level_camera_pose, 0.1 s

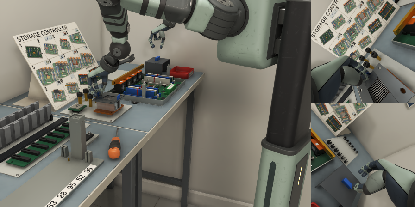R 16 343 1707, 0 100 1, -94 -1 35, 28, tips 13 19 104, 20 60 106, 5 59 105, -8 34 55. L -195 416 1192, 0 100 2, 91 1 -41, 0, tips 12 -34 104, 17 -44 105, 1 -44 105, -11 -40 102. Base. Camera 481, 1 36 93, 100 -2 0
R504586677500600501406499535028t500500500i500500500m500500500r500500500 L451604548500600502591501459000t500500500i500500500m500500500r500500500 B500500500

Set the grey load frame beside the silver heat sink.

R504586677500600501406499535029 L451605548500600502591500459000t506466479i499522488m503511494
